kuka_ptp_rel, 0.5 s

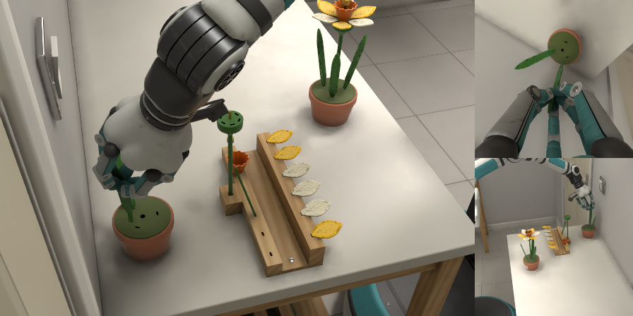R joints -17 63 60 -34 43 -20, 825 133 185, 40 -28 -87, 52 85 -4, 1, tips 0 -8 146, 14 -3 145, 6 5 146, -6 7 147, -13 -4 146. Torso joints 807. Base. Camera 822 677 704, -20 -71 -68, -96 27 0

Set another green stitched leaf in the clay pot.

PTP_REL {A1 0.07, A2 4.43, A3 -6.57, A4 3.31, A5 5.30, A6 -0.02}
GRIP(0.0)
SET_middle({middle_x -1.0, middle_y -0.9, middle_z -1.0})
SET_ring({ring_x -1.3, ring_y 0.0, ring_z 0.1})
